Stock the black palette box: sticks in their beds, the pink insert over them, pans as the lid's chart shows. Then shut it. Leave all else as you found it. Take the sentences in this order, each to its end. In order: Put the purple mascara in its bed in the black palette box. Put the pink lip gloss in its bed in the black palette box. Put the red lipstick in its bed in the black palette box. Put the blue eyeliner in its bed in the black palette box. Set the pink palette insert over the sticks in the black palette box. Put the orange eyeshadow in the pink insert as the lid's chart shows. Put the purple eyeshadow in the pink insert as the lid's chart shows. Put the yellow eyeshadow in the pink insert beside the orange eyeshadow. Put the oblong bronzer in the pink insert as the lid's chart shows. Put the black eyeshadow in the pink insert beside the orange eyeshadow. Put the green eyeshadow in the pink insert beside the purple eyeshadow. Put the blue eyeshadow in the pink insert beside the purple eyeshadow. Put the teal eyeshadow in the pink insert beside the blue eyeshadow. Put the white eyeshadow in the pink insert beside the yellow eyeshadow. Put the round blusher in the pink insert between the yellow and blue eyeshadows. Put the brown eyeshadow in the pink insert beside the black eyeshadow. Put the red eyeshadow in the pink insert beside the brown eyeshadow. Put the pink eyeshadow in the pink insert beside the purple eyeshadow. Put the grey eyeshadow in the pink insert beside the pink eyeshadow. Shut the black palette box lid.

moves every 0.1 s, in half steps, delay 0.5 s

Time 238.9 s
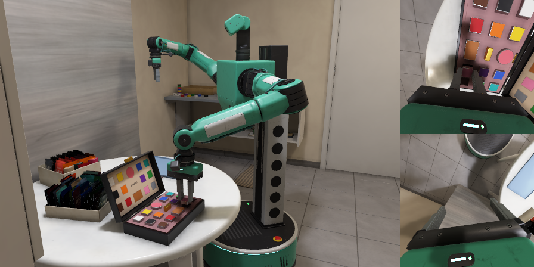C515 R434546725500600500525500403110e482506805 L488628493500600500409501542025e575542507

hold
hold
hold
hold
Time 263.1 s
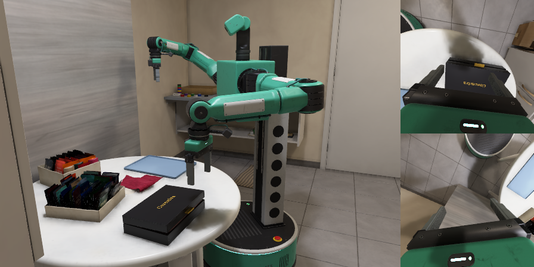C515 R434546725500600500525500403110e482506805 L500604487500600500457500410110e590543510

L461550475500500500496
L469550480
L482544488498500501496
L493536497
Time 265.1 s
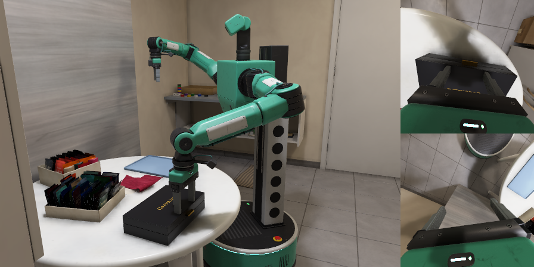C515 R434547726500600499525499403110e482506804 L488626479500600500457500410080e572546507

L501522497498500501496
hold
L501522497498500501496
hold
L501522497498500501496
hold
L499522496498500501496
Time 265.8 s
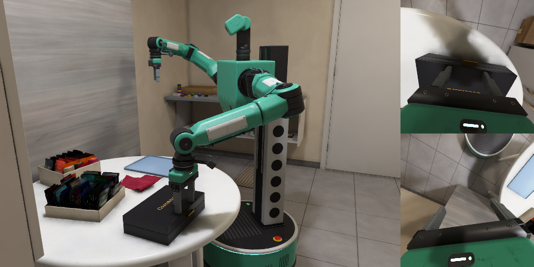C515 R434546726500600499525499403110e482506804 L488626479500600500457500410075e572546507

hold
L499522496498500501496
hold
L501522497498500501496
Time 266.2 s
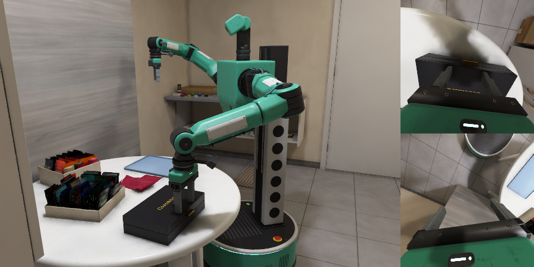C515 R434546726500600499525499403110e482506804 L488626479500600500457500410072e572546507

hold
L501522497498500501496
hold
L501522497498500501512
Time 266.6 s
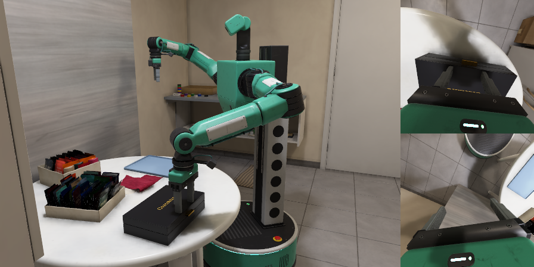C515 R434546726500600499525499403110e482506804 L488626479500600500457500409068e572546507

L501510497
L503494501500500500539
L505472507
L505452504
L514442510
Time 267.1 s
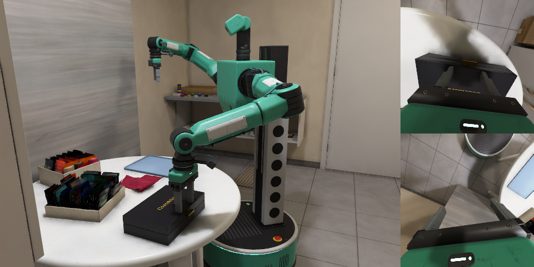C515 R434546726500600499525499403110e482506804 L488626479500600500458500409066e572546507

L522442514
L534442521
L541440525
L537450523
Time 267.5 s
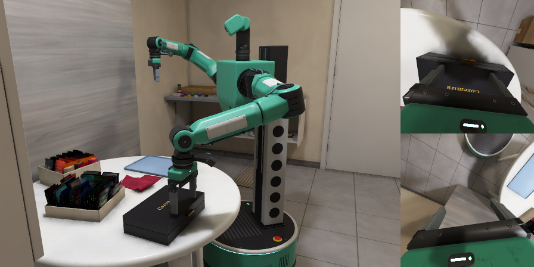C515 R434546725500600500525500403110e482506805 L488623479500600500457500409110e573546507

L526466516
L514482510
hold
hold
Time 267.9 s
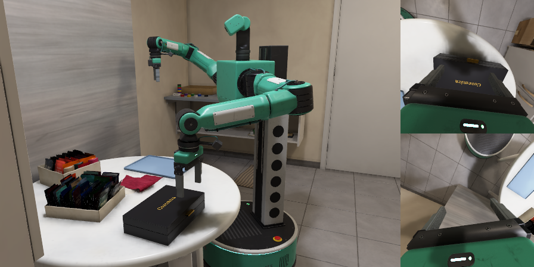C515 R434546725500600500525500403110e482506805 L494610482500600500458500409110e580544508

hold
hold
hold
hold
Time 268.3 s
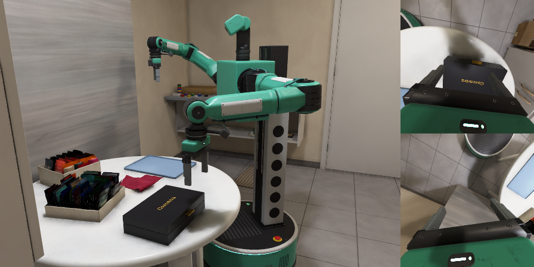C515 R434546725500600500525500403110e482506805 L498604485500600500457500409110e587542509

hold
hold
hold
hold
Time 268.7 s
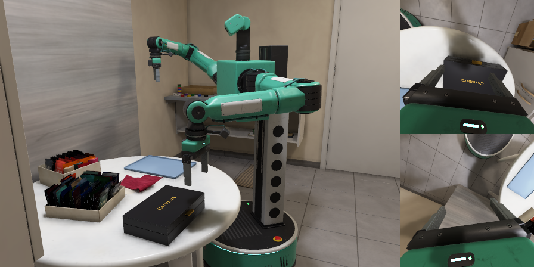C515 R434546725500600500525500403110e482506805 L498604485500600500458500409110e587542509

hold
hold
hold
hold
